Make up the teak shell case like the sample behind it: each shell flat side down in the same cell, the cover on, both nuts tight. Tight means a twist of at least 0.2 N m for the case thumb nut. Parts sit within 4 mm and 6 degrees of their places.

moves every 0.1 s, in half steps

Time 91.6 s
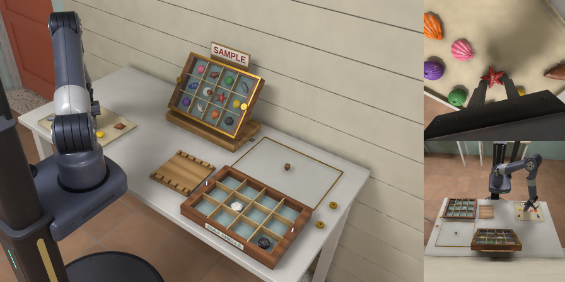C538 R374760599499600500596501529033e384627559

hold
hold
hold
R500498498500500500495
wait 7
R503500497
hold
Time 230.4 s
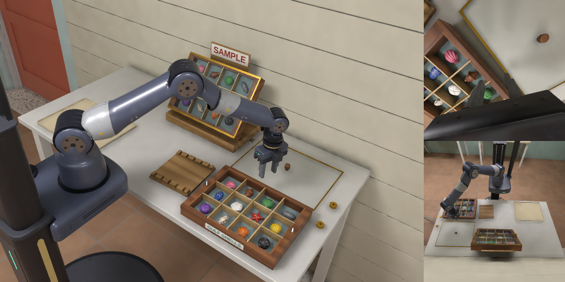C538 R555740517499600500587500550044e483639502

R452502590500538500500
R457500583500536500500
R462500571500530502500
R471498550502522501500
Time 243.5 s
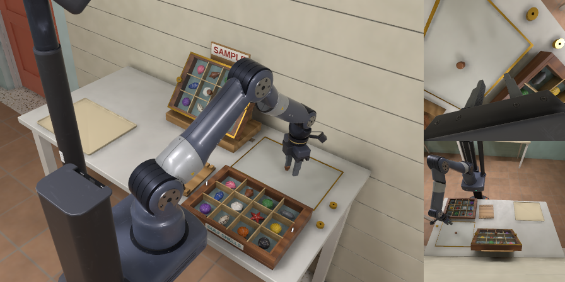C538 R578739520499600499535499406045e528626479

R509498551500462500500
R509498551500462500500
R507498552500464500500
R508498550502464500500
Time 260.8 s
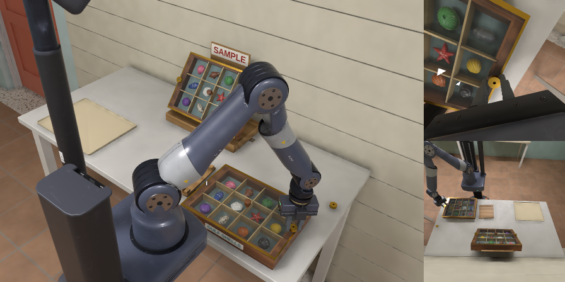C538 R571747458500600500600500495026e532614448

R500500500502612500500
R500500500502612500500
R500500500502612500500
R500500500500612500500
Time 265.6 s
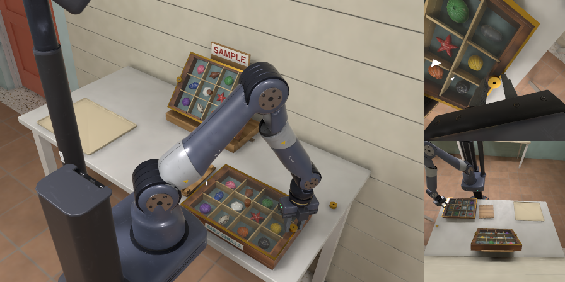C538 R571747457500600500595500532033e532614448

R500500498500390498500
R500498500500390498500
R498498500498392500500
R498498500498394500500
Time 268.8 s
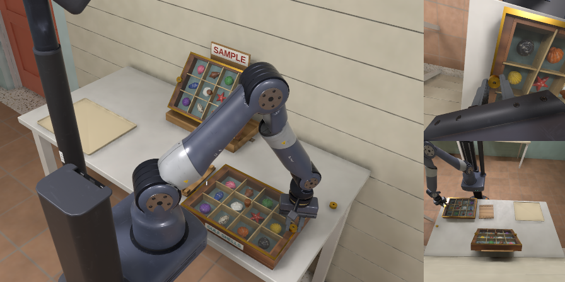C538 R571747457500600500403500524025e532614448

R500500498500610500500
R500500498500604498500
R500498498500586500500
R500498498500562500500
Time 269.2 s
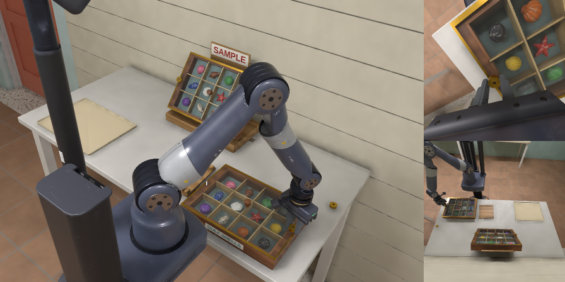C538 R571747457499600500441500581025e532614448

R500498498500534498500
hold
hold
hold
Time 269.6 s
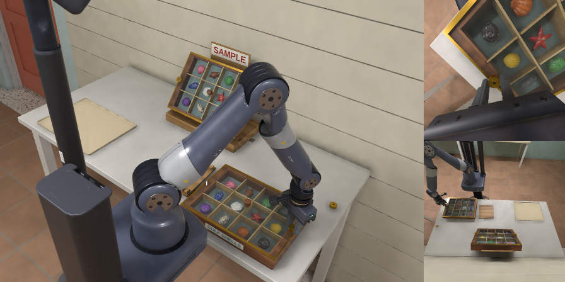C538 R571747457500600500449500586025e532614448

R498498499500476500510
R498498499500450500508
R500498498500424500500
R500500500500402500500
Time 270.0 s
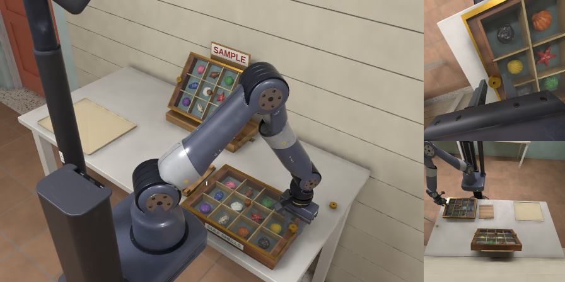C538 R571747457500600500418500557035e532614448

R500500500498392500500
R498500500498392499500
R498500500500392500500
R498498500500392500500
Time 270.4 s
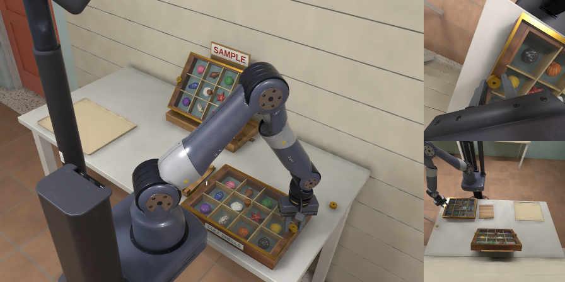C538 R571747457500600500402500480033e532614448

R500498498500390500500
R500498498500390500500
R500500498500392500500
R498500500500392500500
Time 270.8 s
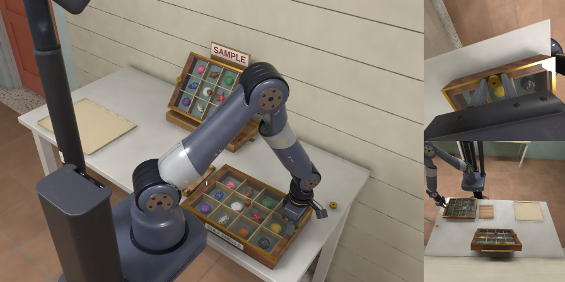C538 R571747457500600500448500415033e532614448

R498500500498392500500
R500498500498390500500
R500498500500390500500
R500500498500390500500
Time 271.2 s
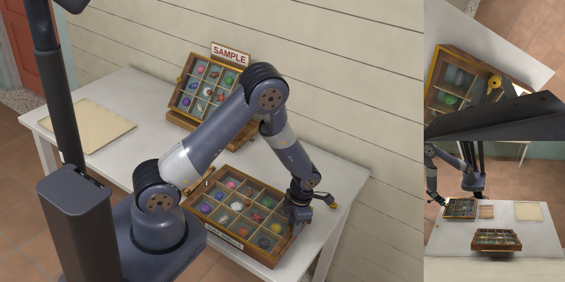C538 R571747457500600500526500404033e532614448

R498500499500392500500
R498500500500392500500
R500498500500392500500
R500498500498390499500
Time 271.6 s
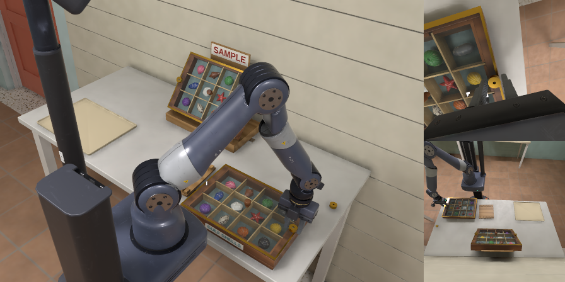C538 R571747457500600500588500453033e532614448

R500498498498392499500
R498500499500390500500
R498500499500390500500
R500500500500392500500
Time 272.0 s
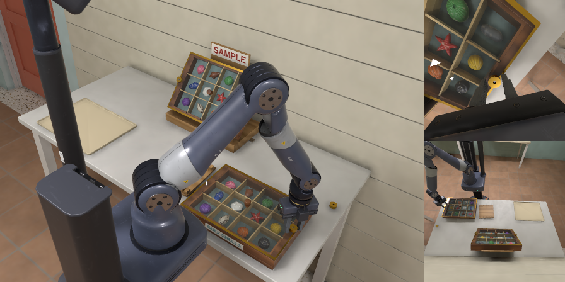C538 R571747457500600500595500532033e532614448

R500498500498392500500
R500498500498392500500
R498498500500390500500
R498500499500394500500
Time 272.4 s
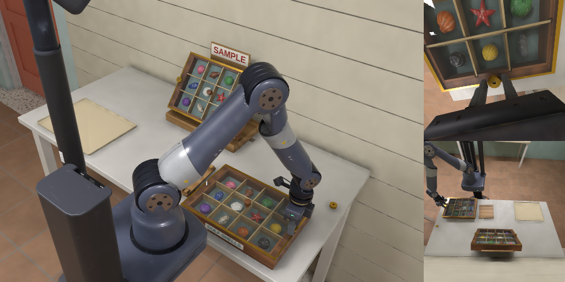C538 R571747457500600500542500591033e532614448

R500500498500414500500
R500500500500442500483
R498498500500490500500
R498498500500536500500
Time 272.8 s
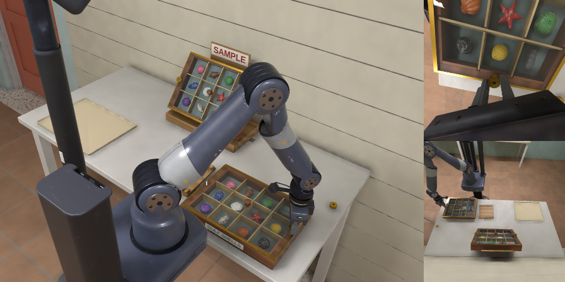C538 R571747457500600500516501599025e532614448

R498498499500574500500
R498498499502598500500
R498498499502606500500
R498498499500610500500
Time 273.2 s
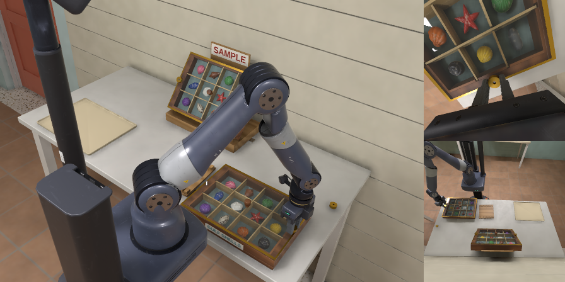C538 R571747457500600500577500564025e532614448

R500498498500610500500
R500498500500610500500
R500498500500608500500
R498498500500608500500
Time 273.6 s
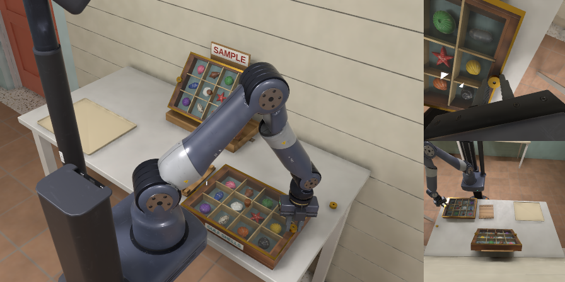C538 R571747457500600499599500488025e532614448

R500498500502608500500
R500498498502610500500
R498498499500610500500
R498498499500608500500
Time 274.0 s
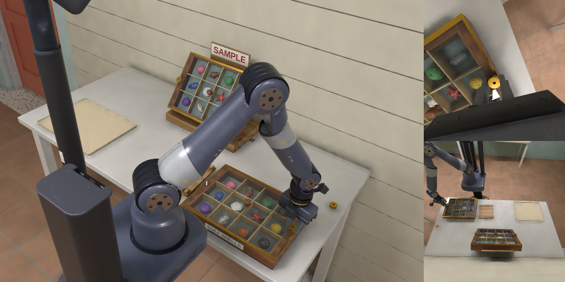C538 R571747457500600500567500426024e532614448

R498498499500608500500
R498498499500610500500
R498498499502610500500
R498498499502608500500
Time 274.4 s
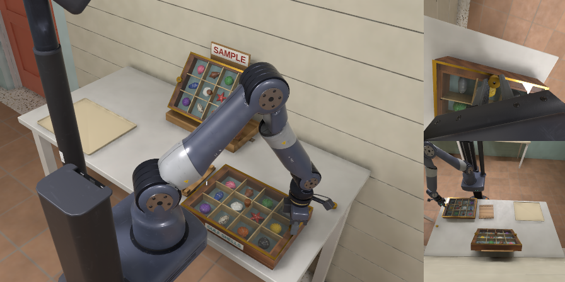C538 R571747457500600499482499402024e532614448

R498498499502608500500
R498498499502610500500
R498498500502610500500
R498498500502608500500
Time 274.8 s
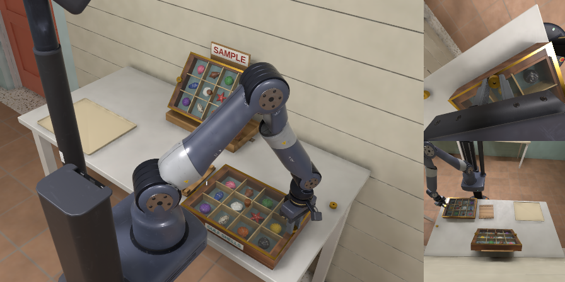C538 R571747457500600499422499437024e532614448

R498498500501610498500
R500498500501610498500
R500498500502608500500
R500498500502610500500
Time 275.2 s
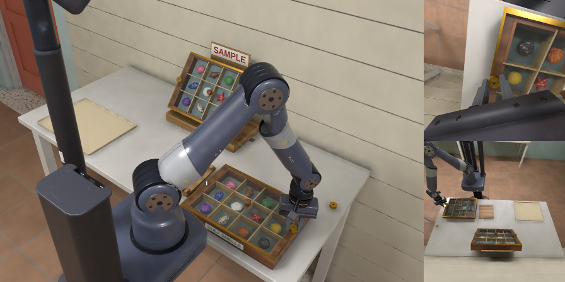C538 R571747457500600500403500523024e532614448

R500498500500610500500
R500500500500606500500
R500498500500586500490
R500498500500562498500
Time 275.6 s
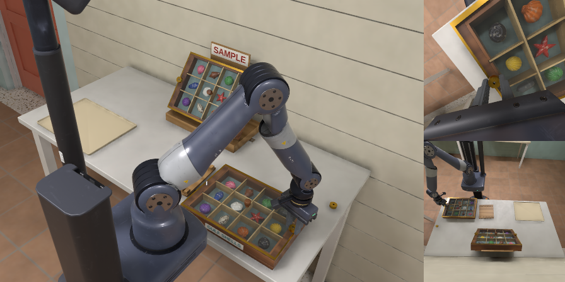C538 R571747457500600499440500580024e532614448

R500498500500534498500
hold
R500498500500502500500
hold
hold
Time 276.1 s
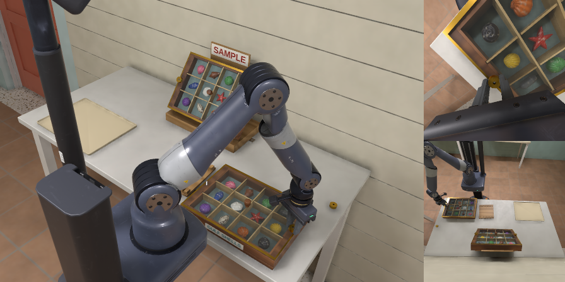C538 R571747457500600500449500586024e532614448

hold
R500498500500476500510
R500498500500450500509
R498500499500424500500
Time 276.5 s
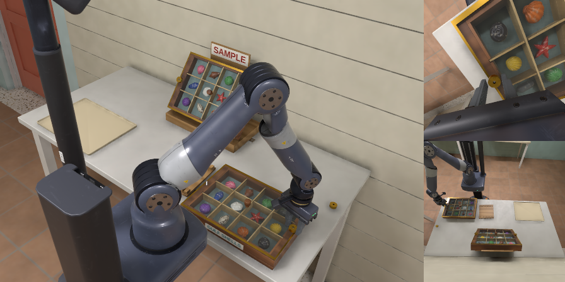C538 R571747458500600500429500571033e532614448

R498500499500404500500
R498500499500394500500
R498500499500390500500
R498498499500390500500
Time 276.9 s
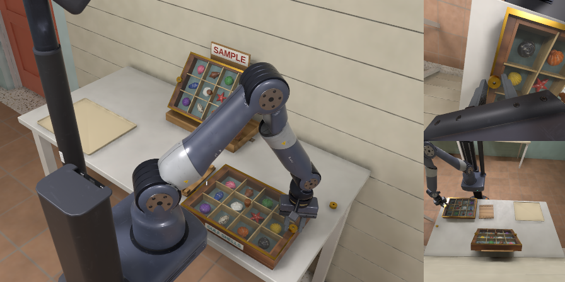C538 R571747457500600500400500499033e532614448

R500498500500390500500
R500500500500392500500
R500500500500392500500
R498498499500392498500
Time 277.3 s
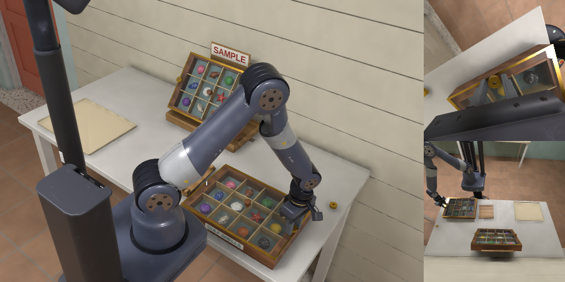C538 R571747457500600500431500427033e532614448

R498498499500392498500
R498500500498390500500
R500500500498390500500
R500500500500390500500
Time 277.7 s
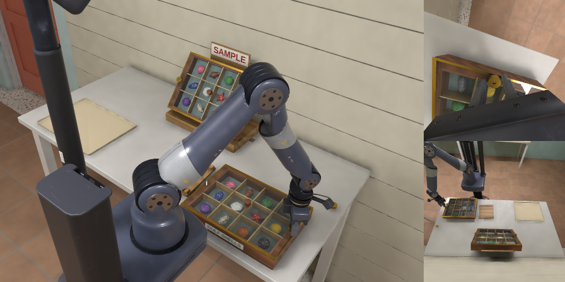C538 R571747457500600500506500400033e532614448

R500498498500390500500
R500498498498392500500
R500498500498392500500
R498500500500390500500
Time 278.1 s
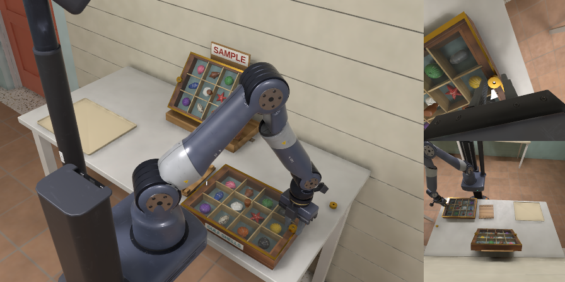C538 R571747457500600500577500436033e532614448

R498500500500390500500
R498500499500392500500
R500498500500392500500
R500498498500390498500
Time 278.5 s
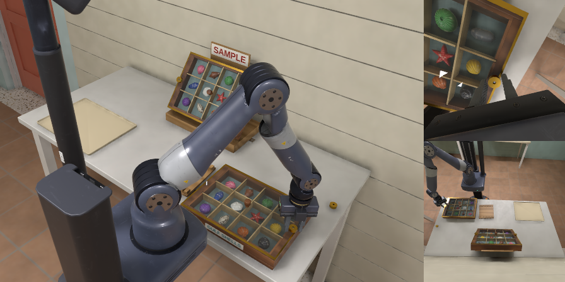C538 R571747457500600500599500512033e532614448

R500498498500390498500
R498500500498390500500
R498500500498392500500
R500500500500392500500
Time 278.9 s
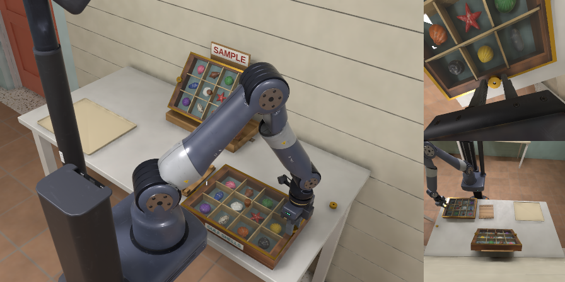C538 R571747457500600500559501580033e532614448

R500498498500394500500
R500498498500414500500
R498498500500442500483
R498500500500488500500
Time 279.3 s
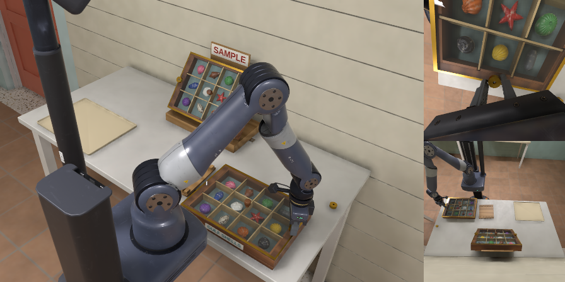C538 R571747457500600500509500600026e532614448

R498500500500536500500
R500500498500574500500
R500500498500598500500
R500500498500608500500
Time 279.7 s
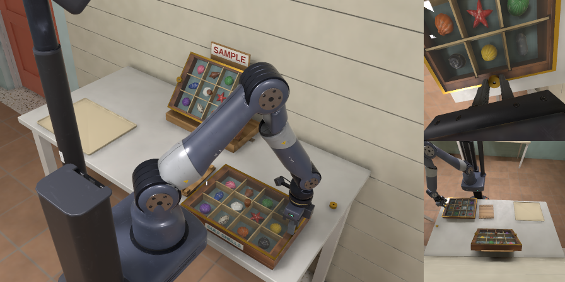C538 R571747457500600500554501584024e532614448

R500500498502608500500
R500500498502608500500
R500500498500610500500
R500500498500610500490
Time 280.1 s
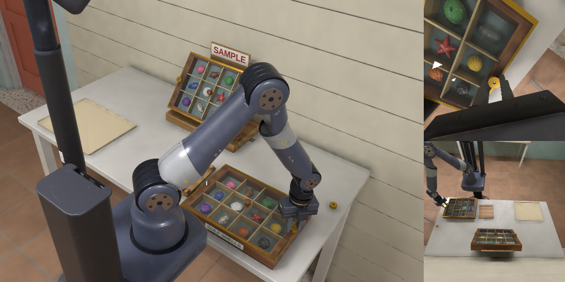C538 R571747457500600500598501518024e532614448

R500500498500608500500
R500500498500608500500
R500500498500610498500
R498500499500610498500
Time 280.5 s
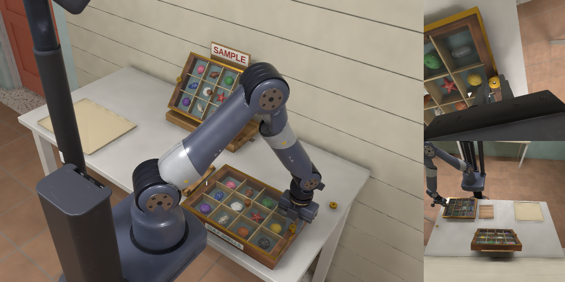C538 R571747457500600500574500433024e532614448

R498500499502610500500
R498500499501608498500
R498500499500610500500
R498500499500608500500
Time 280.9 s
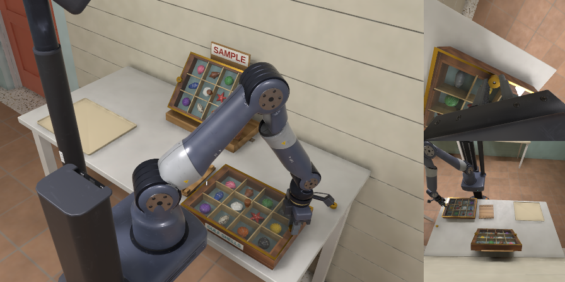C538 R571747457500600500502500400024e532614448

R498500499500608500500
R498500499502610500500
R498500499502610500500
R498500499502608500500
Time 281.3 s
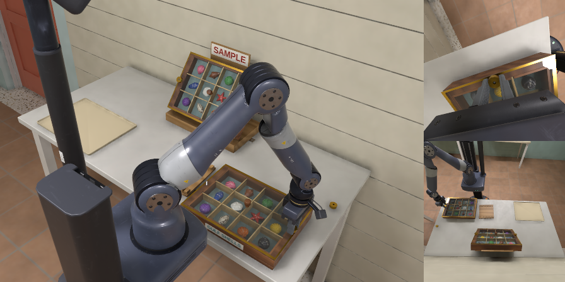C538 R571747457500600499429499430024e532614448

R498500500502610500500
R498500500502608500500
R498500500502608500500
R500500500502610500500
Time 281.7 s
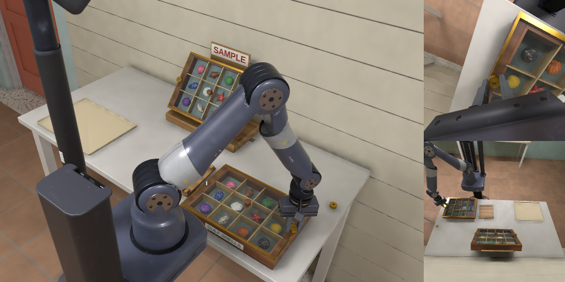C538 R571747457499600499400499504024e532614448

R500500500501608498500
R500500500501608498500
R500500500501606498500
R500500500501588498500
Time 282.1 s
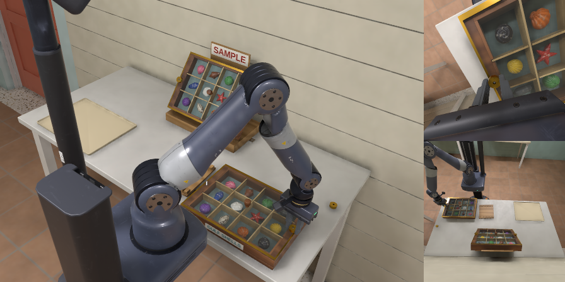C538 R571747457499600500432500573024e532614448

R500500500501562498500
R500500500500534500500
hold
hold
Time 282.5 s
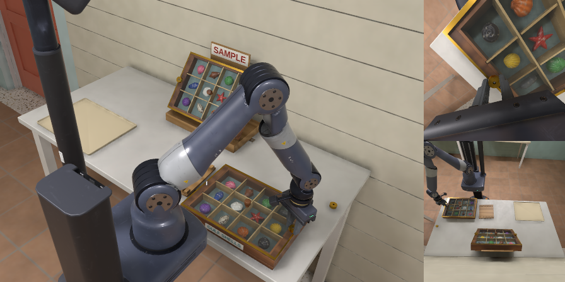C538 R571747457500600500449500586024e532614448

hold
R500500500500478500510
R500500500500452500509
R500500498500426500500
